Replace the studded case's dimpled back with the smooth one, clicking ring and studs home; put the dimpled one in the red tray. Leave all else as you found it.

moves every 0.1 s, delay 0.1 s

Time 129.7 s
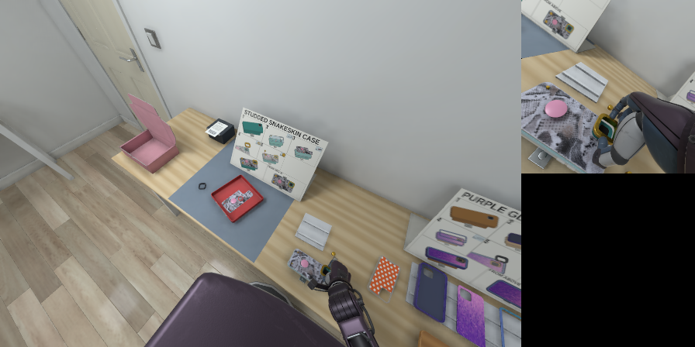C553 R556681277489599509558499581021t514516591i514561592m506538552r491536547l482535543e560620189

R499504501
R499503501
R499502501
hold
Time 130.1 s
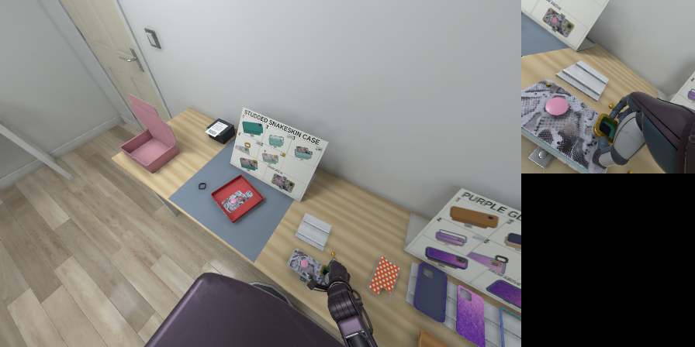C553 R555683277489599509558499581021t514516590i514561592m506538552r491536547l482535543e559620190

hold
Rt500504499i501494498
R500500501t500501500i500498500
Rt500499500i500501500
R500499501499500499500t499497500i500503500
R500494501496499499500t498496500i499503500
R500490502494498500500i500502500
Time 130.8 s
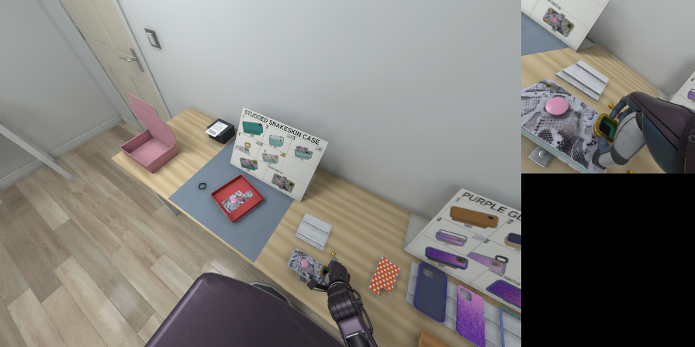C553 R556682276490599507558500582024t513514590i514564592m506538552r491536547l482535543e560620190

R500493501495498500500t500499500i499502500m500500501r500500501l500500501
R500497501498499500500i500501500m500499505r500500503l500498502
Rm500498506r500499503l501497503
R499500500m500499506r500498505l500499503
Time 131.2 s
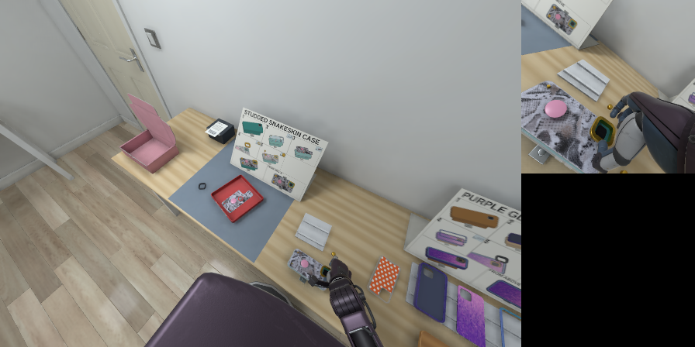C553 R556679277489599502556504583026t513512590i513566592m506537555r491536549l482534544e562620191

Rm500500505r500499504l500500502
Rm500500504r500500503l500500502
Rt501511500i501489500r500500503l501499504
Rt500502500i500497499l501499503
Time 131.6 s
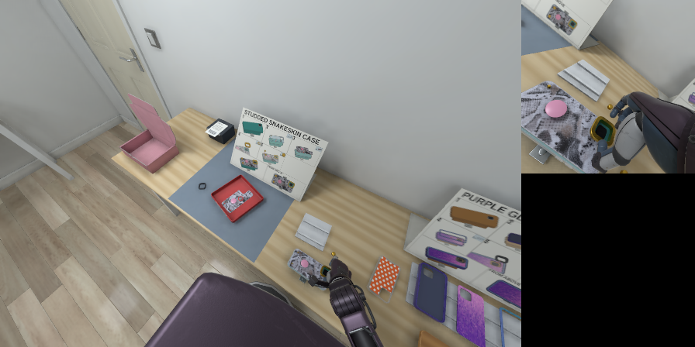C553 R556679276489599502556504583026t513513590i513566592m506536561r491534553l482533547e562620191

Rt501502500i501496499
Rt501502500i500499499
Rt500500499i501495499
Rt500501500i500496501
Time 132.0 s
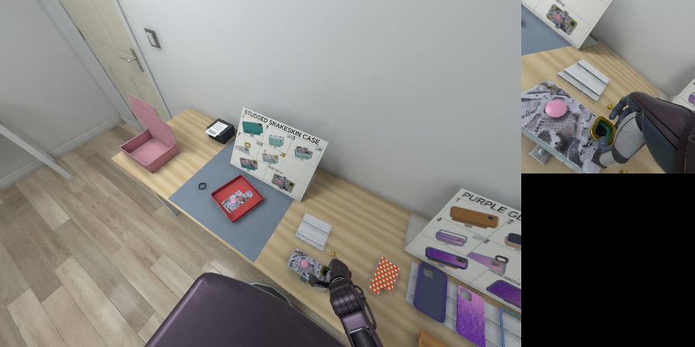C553 R556679276489599502556504583017t514518591i514560591m506536562r491534555l482532550e562620191

Rt500504500i500496501
hold
Ri500499500
Rt500499499i500499499
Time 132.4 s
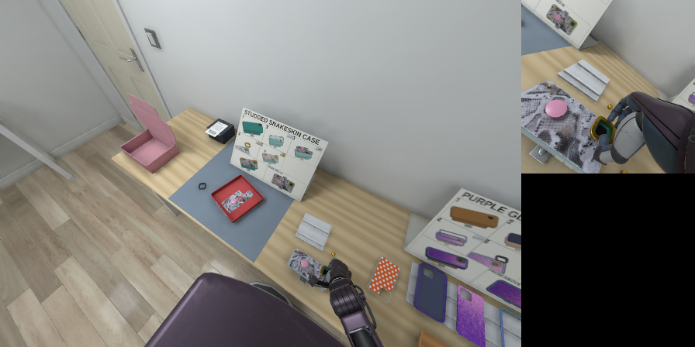C553 R556679276489599502556504583012t514521591i514555592m506536562r491534555l482532550e562620191

Rt500501499i500496498m500500499r500500499l500501499
Rt500499500i500499500m500501500r500500501l500501500
R500502501t500503499i500497499r500500499
R500506501t501502501i500502501r500500501l500500501
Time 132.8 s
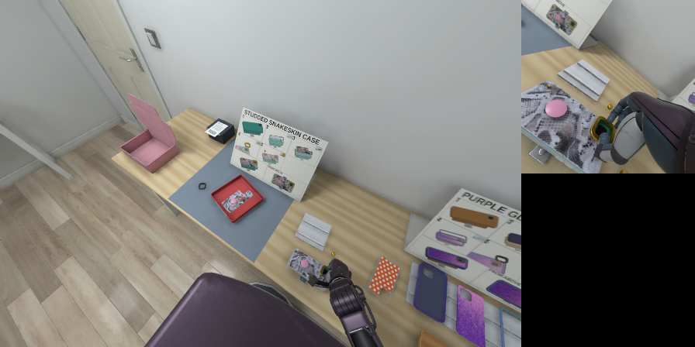C553 R556680276489599502556504583010t514522590i515553591m506537562r491534555l482533550e562620191

R499509501
R499510500
R499510499i499503502
R499510500i499503502
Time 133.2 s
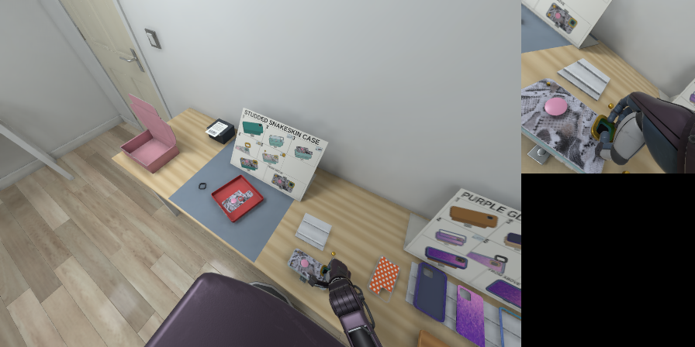C553 R556682277490599503556503583009t514524589i515553590m506537562r491534556l482533550e562620193

R499505501t500499502i499504503
R499497501
R499493501i499504504
hold
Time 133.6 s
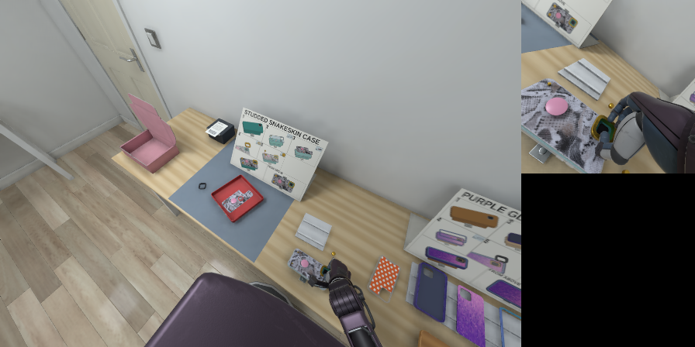C553 R556680276489599502556504583011t514523591i514557592m506537562r491534556l482533550e561620191

Ri500499500
R499499500t500500499i500498498
hold
Rt499490500i499510499
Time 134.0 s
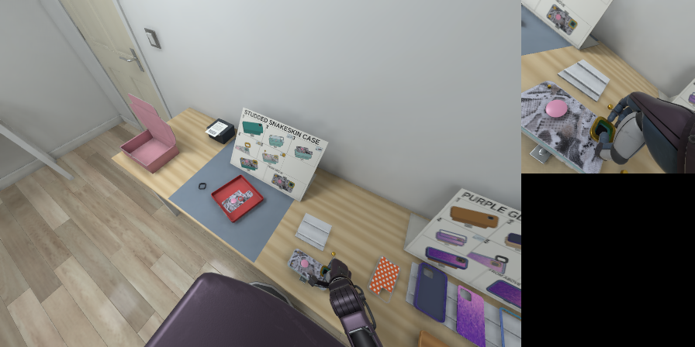C553 R556679276489599502556504583011t514523591i514556592m506537562r491534556l482533550e561620191

Rt499488500i499512500
hold
Rt499495500
hold
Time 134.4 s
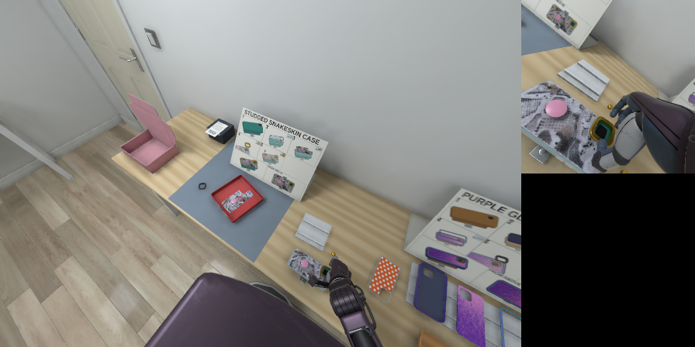C553 R556679276489599502556504583028t513512591i513568592m506537562r491534556l482533550e561620191

hold
R500502501501500500500
R499504501503500500500
R499506500504500500500
R499507500504501500500
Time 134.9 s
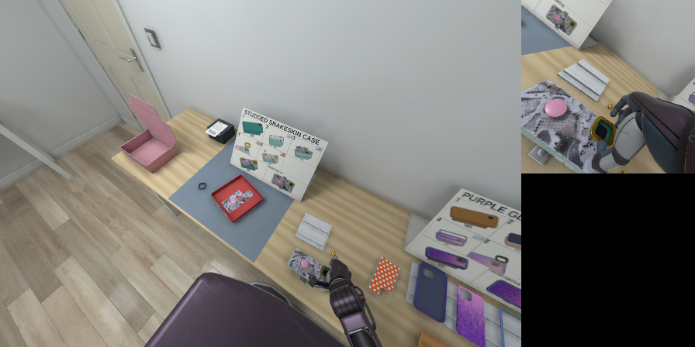C553 R555681277489599505556502583028t513511591i513568592m506537562r491534556l482533550e560620190

R499506500503501500500
hold
R499501501
Rt500499500
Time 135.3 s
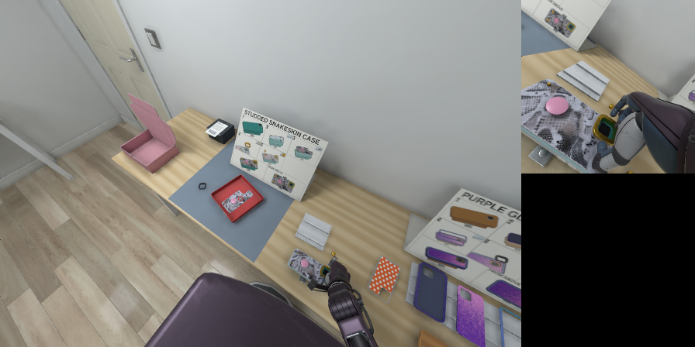C553 R556682277489599508557499582028t512511591i513568592m506537562r491534556l482533550e559620190

hold
Rt501506500i500495500
Rt501505500
Ri500495500
Ri501495500
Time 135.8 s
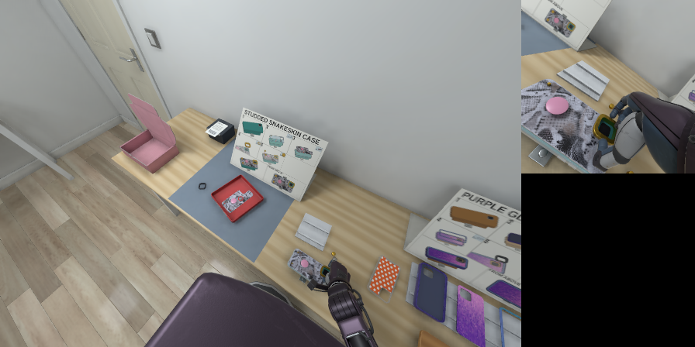C553 R556682277489599508557499582023t513515591i513563592m506537562r491534556l482533550e559620190

Rt500498500i501495500
Rt500502499i500496498r500500499l501500499
Rt500507499i501492497m500500497r500500497l501500498
Rt501512497i502490495
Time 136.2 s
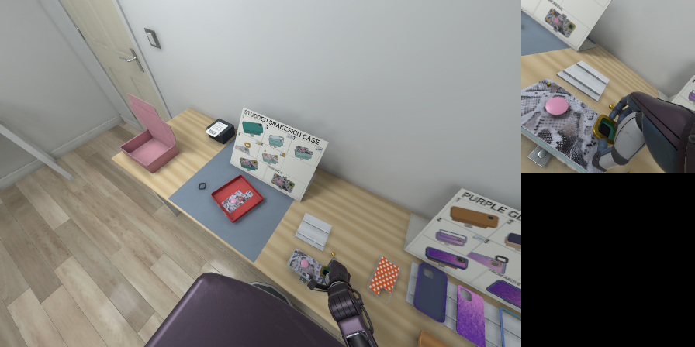C553 R555682277489599508557499582021t513515590i514561591m506537561r491534555l482533549e559620190

Rt501511498l501500498
Rt501513497i502488496m500500497r500500498l500500498
R499500501r500500498
R499499501t501512497m500500497r500500498l500500498
Rm500500497r500500498
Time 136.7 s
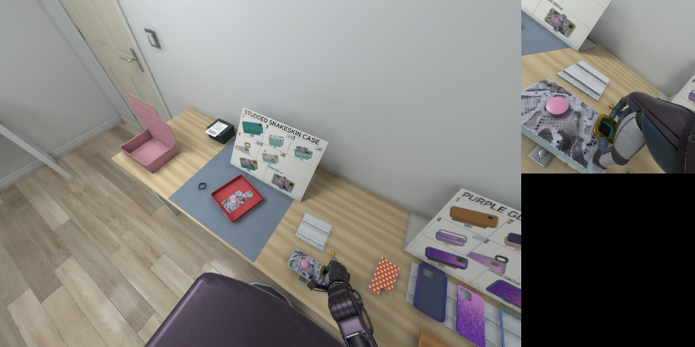C553 R555682277489599508557499582021t513516591i514561592m506537557r492534552l482533547e559620190

R499498501
Rm500500498r500500498l500501498
hold
Rm500501498r500501498
